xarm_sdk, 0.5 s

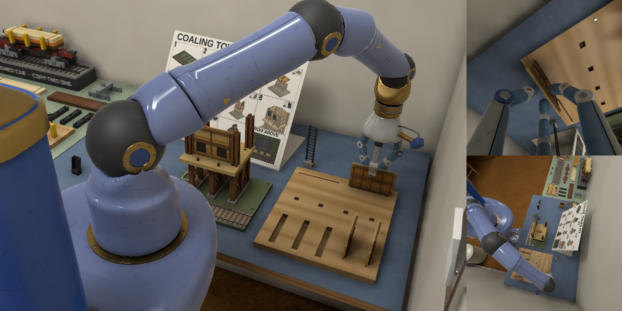R 589 -303 72, 1 1 -100, -50 87 0, 21, tips 0 -17 147, 17 10 147, -16 9 147. Base. Camera -407 -372 733, 76 33 -56, 41 -91 1
arm.set_servo_cartesian([589.0, -302.8, 72.3, 179.9, 0.5, -150.1])
arm.set_gripper_position(126)
arm.move_thumb(0.0, -17.5, 147.0)
arm.move_index(16.6, 9.7, 147.1)
arm.move_middle(-16.4, 9.3, 146.9)
base.move(0.0, 0.0, 0.0)

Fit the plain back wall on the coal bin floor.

arm.set_gripper_position(0)
arm.move_thumb(0.0, -6.2, 146.4)
arm.move_index(12.5, 6.9, 146.4)
arm.move_middle(-6.7, 3.9, 146.1)
